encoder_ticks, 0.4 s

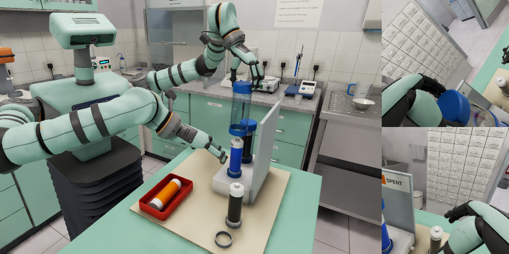R joints 96 45 -62 86 -122 65 -121, 608 25 238, -4 60 -80, 100 6 0, 79, tips 12 -7 104, 17 85 105, 3 85 105. L joints 106 58 -48 76 115 -120 77, 595 205 371, 0 0 -100, -100 6 0, 50, tips 12 -7 104, 18 -70 105, 3 -70 106. Torso joints 223. Base. Camera 903 -377 536, -60 68 -42, 75 66 0
3146,2558,1345,3030,660,2784,666,79,12,-7,104,17,85,105,3,85,105,3257,2703,1505,2915,3362,685,2919,50,12,-7,104,18,-70,105,3,-70,106,223,0,0,2048

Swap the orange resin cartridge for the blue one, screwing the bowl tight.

3147,2558,1345,3030,660,2785,665,79,12,-7,105,17,85,106,3,85,105,3213,2716,1512,2965,3337,714,2926,35,14,-34,99,17,-52,102,4,-61,104,223,0,0,2048
